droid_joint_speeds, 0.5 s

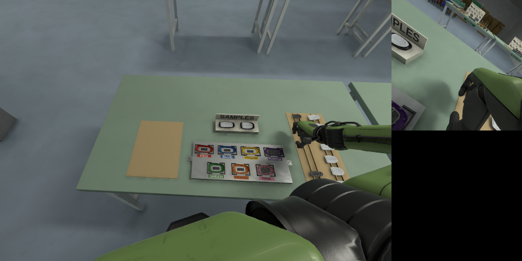R joints -54 89 91 -12 105, 348 -552 26, 0 1 -100, 94 -33 0, 22, tips 17 21 106, 17 73 108, 7 43 74, -10 40 66. Torso joints 722. Base. Camera 117 -21 681, 52 -16 -84, -29 -96 0

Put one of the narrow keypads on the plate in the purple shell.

[-0.03, -0.10, -0.72, 0.79, -0.09, 0.77, 0.000, 0.000, 0.000, 0.000, 0.000, 0.000, 0.000, 0.000, 0.000, 0.000, 0.000, 0.000, 0.000, 0.000, 0.000, 0.000]
